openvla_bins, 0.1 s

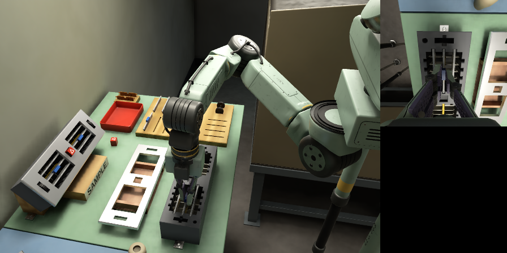R -9 172 831, 2 80 60, -98 -11 17, 7. Base. Camera 706, -2 -80 -61

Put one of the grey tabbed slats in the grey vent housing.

128 128 128 128 128 128 46 128 128 128
